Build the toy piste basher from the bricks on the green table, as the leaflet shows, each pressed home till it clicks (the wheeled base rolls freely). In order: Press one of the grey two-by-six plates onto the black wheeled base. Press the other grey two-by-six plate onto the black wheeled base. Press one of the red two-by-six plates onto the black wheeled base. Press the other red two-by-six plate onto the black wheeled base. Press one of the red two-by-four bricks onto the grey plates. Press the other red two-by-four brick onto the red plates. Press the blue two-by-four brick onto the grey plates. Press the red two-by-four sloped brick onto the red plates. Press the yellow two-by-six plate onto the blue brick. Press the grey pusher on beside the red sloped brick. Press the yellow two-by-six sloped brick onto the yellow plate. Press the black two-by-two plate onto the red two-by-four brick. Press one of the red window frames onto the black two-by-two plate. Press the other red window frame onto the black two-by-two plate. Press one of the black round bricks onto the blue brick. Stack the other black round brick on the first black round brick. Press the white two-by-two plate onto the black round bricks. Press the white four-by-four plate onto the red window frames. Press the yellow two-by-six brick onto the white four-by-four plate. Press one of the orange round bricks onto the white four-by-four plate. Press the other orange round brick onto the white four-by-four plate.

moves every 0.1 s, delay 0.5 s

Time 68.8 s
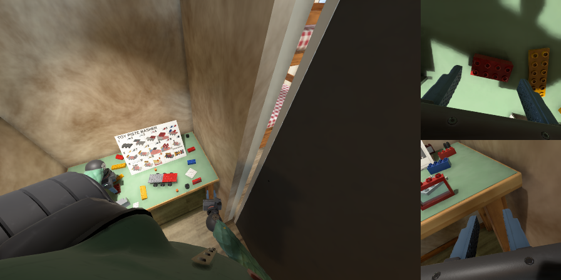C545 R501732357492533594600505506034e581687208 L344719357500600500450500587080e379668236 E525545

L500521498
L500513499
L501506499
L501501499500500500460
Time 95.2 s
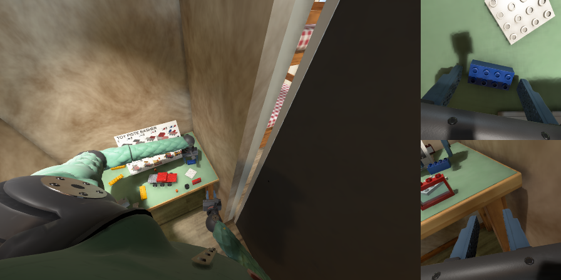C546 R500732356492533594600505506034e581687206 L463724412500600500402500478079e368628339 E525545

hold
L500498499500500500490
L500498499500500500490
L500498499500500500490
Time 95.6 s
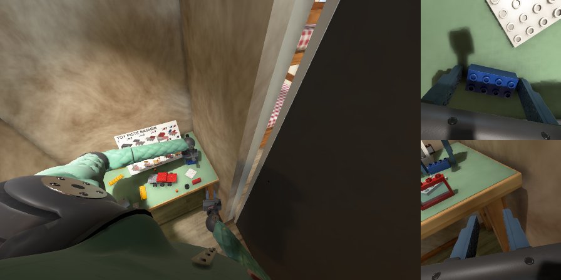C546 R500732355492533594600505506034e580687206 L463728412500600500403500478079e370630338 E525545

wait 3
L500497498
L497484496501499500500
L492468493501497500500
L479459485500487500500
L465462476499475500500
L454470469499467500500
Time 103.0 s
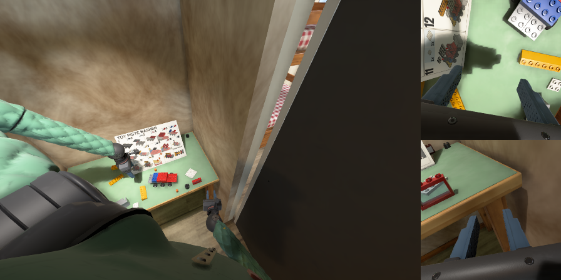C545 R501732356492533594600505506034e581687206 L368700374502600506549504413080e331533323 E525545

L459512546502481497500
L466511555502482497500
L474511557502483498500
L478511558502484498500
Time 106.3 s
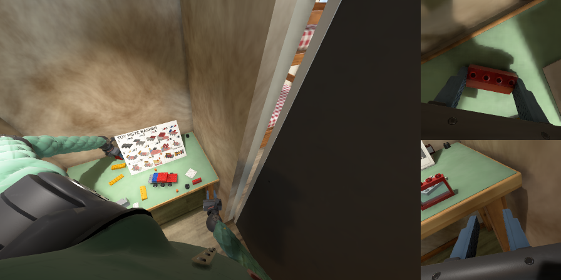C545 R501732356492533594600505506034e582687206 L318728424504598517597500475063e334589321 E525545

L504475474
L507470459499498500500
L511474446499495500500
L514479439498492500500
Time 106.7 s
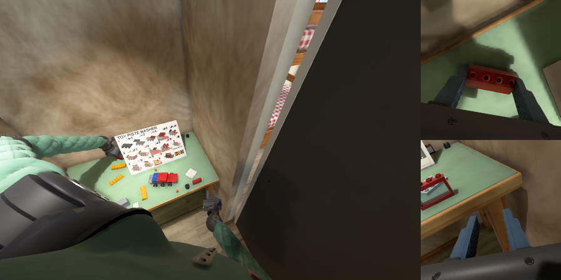C546 R501732356492533594600505506034e582687206 L319728424504598517597500475063e334588321 E525545

L515483438497490500500
L516486439496488501500
L516487439497486501500
L517489444497486501500
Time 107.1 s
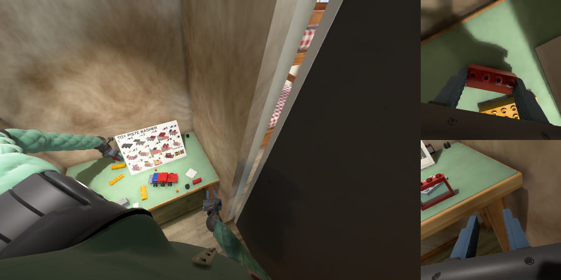C546 R502732355492533594600505506034e582687206 L321720412503599517597500477063e329565319 E525545

L518490447497487501500e505478505
L520491452497488502500e500484496
L521491455498488502500e497491492
L523491456498487502500
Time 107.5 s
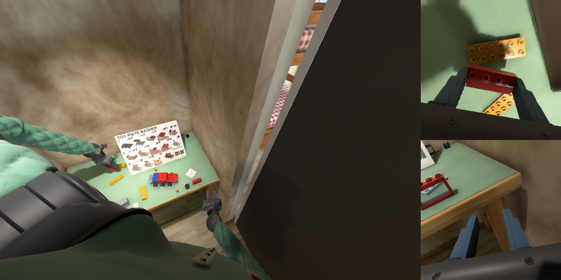C545 R501732356492533594600505506034e582687207 L326714390500599514599501490063e328548321 E525545

L529489455498484502500
L538488453498481503500
L546486461498479504500
L553485471498476504500
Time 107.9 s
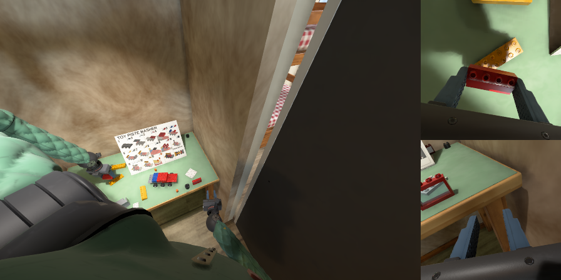C545 R501732356492533594600505506034e582687206 L334710366496599509599503511063e330534321 E525545

L557486486499476504500
L559487497500476503500
L561489508501477502500
L559491516502478502500
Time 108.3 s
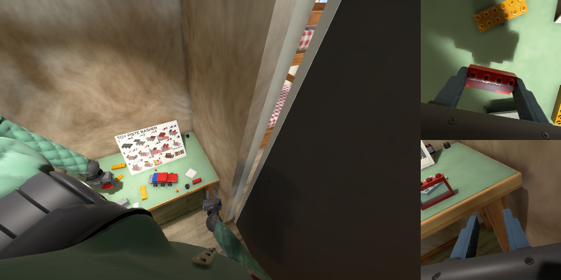C545 R501732356492533594600505506034e582687207 L344707351491599506595507530063e329531317 E525545

L559493522503478502500
L558494525504478501500
L557497527504478500500
L556500528504478500500
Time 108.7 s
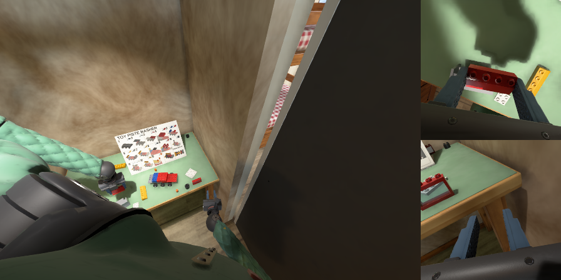C545 R501732356492533594600505506034e581687207 L367701344484599501579512560063e327534316 E525545

L557504529505476500500
L555507529506474500500
L552512527506474500500
L548516525505475501500
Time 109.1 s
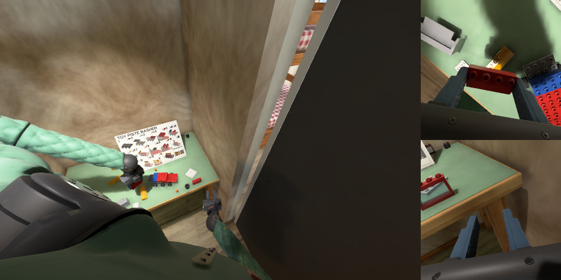C545 R501732356492533594600505506034e581687207 L392699353482598498555511583063e327549318 E525545

L536519519504482501500
L525521513503489500500
L513515506
L505506501
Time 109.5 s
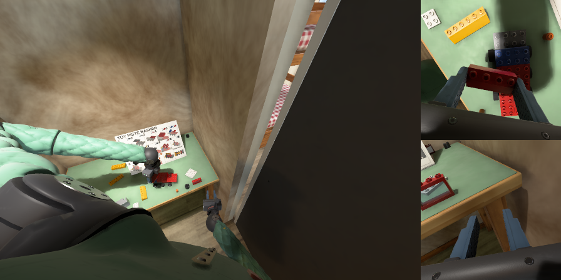C545 R501732356492533594600505506034e581687207 L414700365483599499523506597063e331573323 E525545

L500500499500500500500
hold
L500498499
L500500499
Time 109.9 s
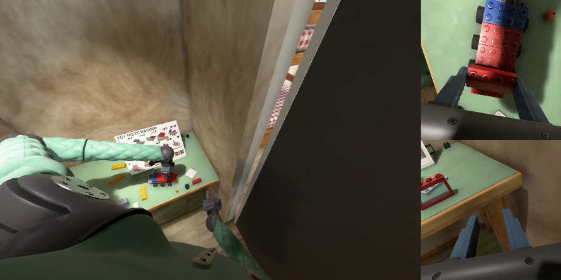C546 R501732356492533594600505506034e581687206 L431710374483598499495500600063e340596328 E525545

L499503498
L499507498
L499512498
L498512498
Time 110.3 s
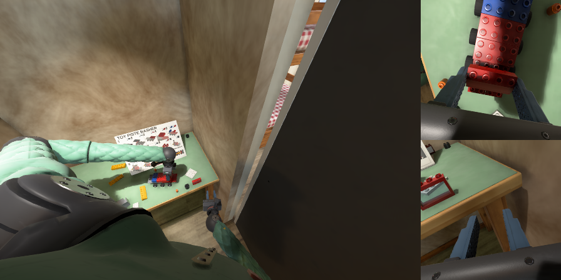C545 R501732356492533594600505506034e581687206 L431711375483598499495500600063e340596328 E525545

L497509498
L498505498
L500503498
L501501499
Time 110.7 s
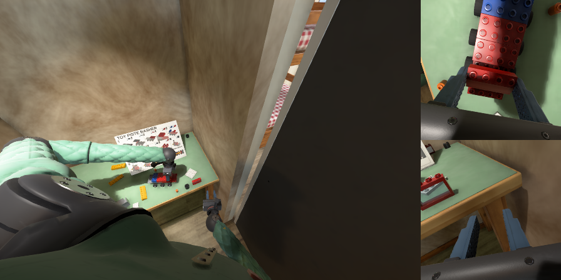C545 R501732356492533594600505506034e581687206 L431713374483598499495500600063e341598328 E525545

L501500500
L500501500
L500501501
L500506500
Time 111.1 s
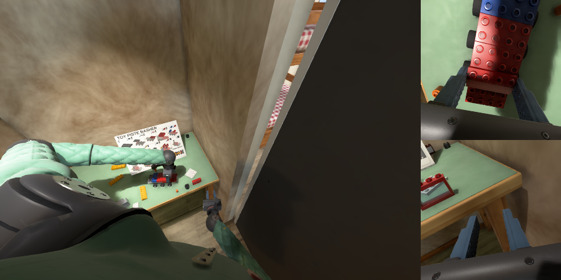C545 R501732356492533594600505506034e581687206 L429717374483598499495500600063e341600327 E525545

L500511499
L500512498
L499513498
hold
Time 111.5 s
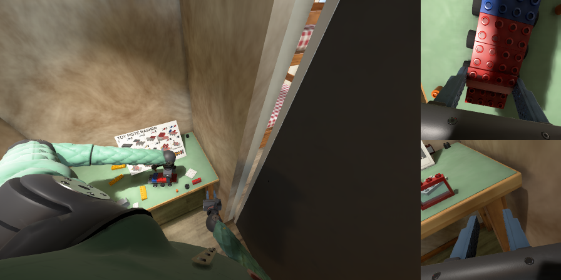C545 R501732356492533594600505506034e581687207 L430717375483598499495500600063e341600328 E525545

hold
L498506498
L498500498
L499498498
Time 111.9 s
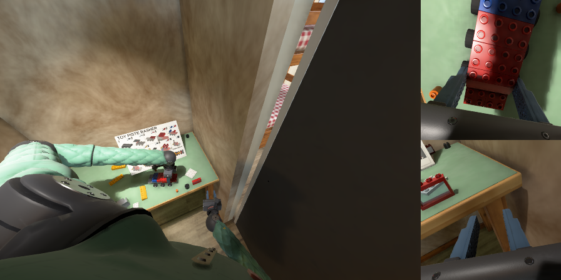C545 R500732356492533594600505506034e580688208 L430719375483598499495500600063e342601329 E525545

hold
L501497498
hold
hold
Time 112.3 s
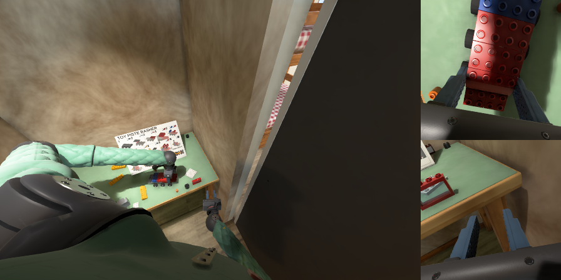C545 R500732357492533594600505506034e580688208 L429719375482598499495500600063e341601328 E525545

hold
hold
L500498499
hold
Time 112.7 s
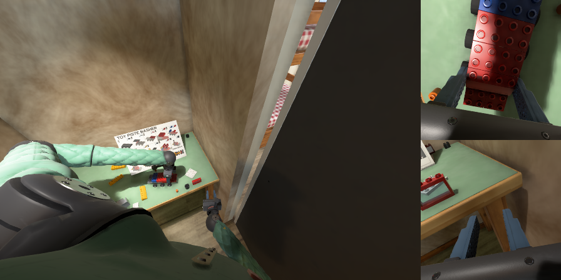C546 R501732356492533594600505506034e581687206 L430719374483598499495500600063e341601327 E525545

hold
L500498499500500500510
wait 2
L501498498
L501494498
L501482499
